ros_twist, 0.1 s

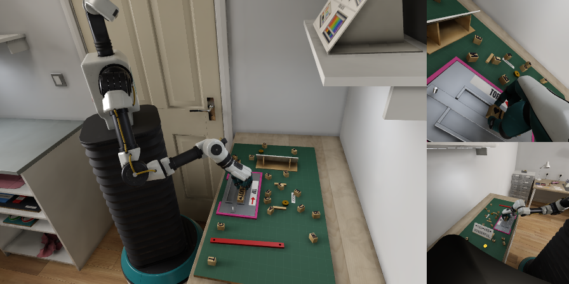R 413 -409 46, 0 -1 -100, 87 -49 0, 10, tips 15 29 124, 15 63 125, 6 45 63, -10 43 56, -22 42 51. Base. Camera 118 -1195 789, 20 83 -52, 96 -28 -9

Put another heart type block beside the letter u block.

twist: {linear: {x: -0.004, y: -0.003, z: -0.007}, angular: {x: 0.00, y: 0.00, z: 0.00}}
gripper: {position: 0.000}
thumb: {thumb_x: 0.000, thumb_y: 0.000, thumb_z: 0.000}
index: {index_x: 0.000, index_y: 0.000, index_z: 0.000}
middle: {middle_x: 0.000, middle_y: 0.000, middle_z: 0.000}
ring: {ring_x: 0.000, ring_y: 0.000, ring_z: 0.000}
little: {little_x: 0.000, little_y: 0.000, little_z: 0.000}
cmd_vel: {linear: {x: 0.000, y: 0.000}, angular: {z: 0.00}}
